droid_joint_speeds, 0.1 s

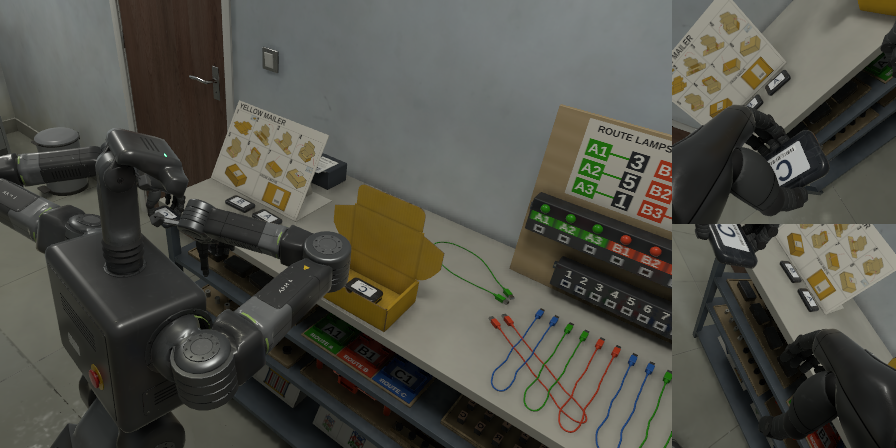R joints 98 -8 -87 110 58 -83 79, 299 200 978, 1 1 -100, 76 65 1, 71, tips 15 4 124, 21 89 125, 4 90 125, -12 90 122, -27 92 108. L joints 76 117 -62 138 88 -58 28, 295 406 1013, 1 0 -100, -100 0 -1, 52, tips 16 -9 124, 21 -76 125, 4 -77 125, -12 -76 122, -28 -72 109. Torso joints 262. Base. Camera -256 -757 1805, 61 58 -54, 72 -69 7

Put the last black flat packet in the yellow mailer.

[0.00, 0.02, 0.00, 0.01, 0.00, 0.01, 0.00, 0.26, 0.000, 0.000, 0.000, 0.000, 0.000, 0.000, 0.000, 0.000, 0.000, 0.000, 0.000, 0.000, 0.000, 0.000, 0.000, -0.01, -0.02, 0.02, 0.00, -0.01, -0.02, 0.03, 0.61, 0.000, 0.000, 0.000, 0.000, 0.000, 0.000, 0.000, 0.000, 0.000, 0.000, 0.000, 0.000, 0.000, 0.000, 0.000, 0.000, 0.060, -0.145, 0.18]
